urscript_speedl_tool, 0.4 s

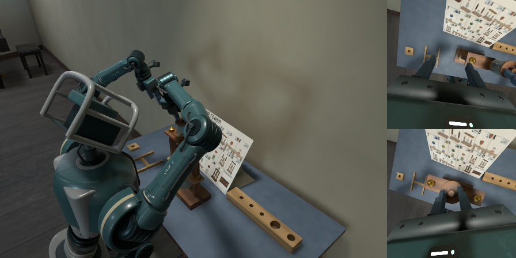R -64 515 948, 17 91 38, 91 0 -41, 29. L -187 488 1094, 27 94 20, 60 0 -80, 71. Base. Camera 924, -1 51 86, 100 3 0

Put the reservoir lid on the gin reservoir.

speedl(in_tool([0.010, 0.026, -0.085, 0.00, 0.00, 0.00]), a=5) # right
rq_move(188) # right
speedl(in_tool([0.000, 0.000, 0.000, 0.00, 0.00, 0.00]), a=5) # left
rq_move(90) # left
set_base([0.000, 0.000, 0.000])
